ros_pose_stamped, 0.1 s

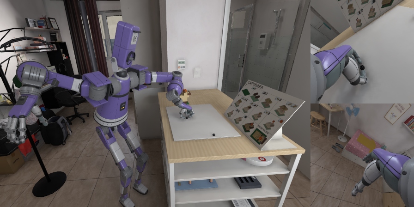R 209 -572 266, 0 0 -100, 54 -84 1, 96, tips 15 -12 123, 21 106 124, 4 106 125, -13 107 122. L 451 247 8, 0 0 -100, -64 -77 0, 15, tips 17 -26 106, 17 -68 107, 7 -44 74, -10 -40 66. Base. Camera 894 -683 553, -57 73 -38, 80 60 -6
right_pose: {position: {x: 0.2091, y: -0.5723, z: 0.2656}, orientation: {x: 0.959, y: 0.283, z: 0.000, w: 0.003}}
right_gripper: {position: 0.0960}
right_thumb: {thumb_x: 0.0150, thumb_y: -0.0121, thumb_z: 0.1231}
right_index: {index_x: 0.0211, index_y: 0.1057, index_z: 0.1242}
right_middle: {middle_x: 0.0040, middle_y: 0.1063, middle_z: 0.1253}
right_ring: {ring_x: -0.0125, ring_y: 0.1067, ring_z: 0.1216}
left_pose: {position: {x: 0.4514, y: 0.2470, z: 0.0078}, orientation: {x: -0.940, y: 0.342, z: 0.000, w: 0.001}}
left_gripper: {position: 0.0145}
left_thumb: {thumb_x: 0.0170, thumb_y: -0.0261, thumb_z: 0.1064}
left_index: {index_x: 0.0174, index_y: -0.0676, index_z: 0.1075}
left_middle: {middle_x: 0.0066, middle_y: -0.0437, middle_z: 0.0745}
left_ring: {ring_x: -0.0098, ring_y: -0.0399, ring_z: 0.0656}
base: {forward: 0.0000, left: 0.0000, turn_left: 0.000}

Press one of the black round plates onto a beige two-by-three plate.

right_thumb: {thumb_x: 0.0149, thumb_y: -0.0120, thumb_z: 0.1231}
left_pose: {position: {x: 0.4514, y: 0.2470, z: 0.0079}, orientation: {x: -0.940, y: 0.342, z: 0.000, w: 0.001}}
left_gripper: {position: 0.0072}
left_thumb: {thumb_x: 0.0170, thumb_y: -0.0310, thumb_z: 0.1064}
left_index: {index_x: 0.0174, index_y: -0.0627, index_z: 0.1075}
left_middle: {middle_x: 0.0066, middle_y: -0.0437, middle_z: 0.0746}
left_ring: {ring_x: -0.0099, ring_y: -0.0399, ring_z: 0.0657}
base: {forward: 0.0000, left: 0.0001, turn_left: 0.000}
